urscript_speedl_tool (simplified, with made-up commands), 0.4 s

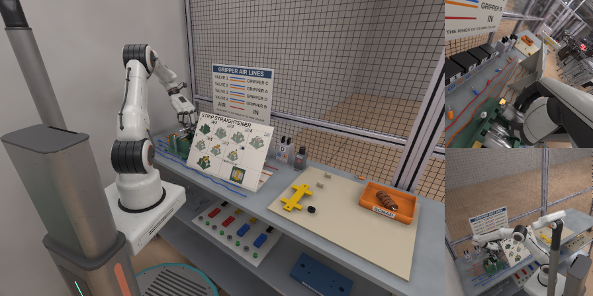R -210 482 1217, -8 100 6, 75 9 -65, 31, tips 22 42 176, 34 95 177, 8 94 178, -15 61 80, -31 59 73. Base. Camera 640, -1 45 89, 100 2 0

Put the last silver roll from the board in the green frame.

speedl(in_tool([0.000, 0.003, 0.020, 0.01, -0.08, 0.00]), a=5)
rq_move(225)
set_thumb([-0.003, -0.001, 0.000])
set_index([0.000, 0.000, 0.000])
set_middle([0.000, 0.000, 0.000])
set_ring([0.000, 0.000, 0.000])
set_little([0.000, 0.000, 0.000])
set_base([0.000, 0.000, 0.000])
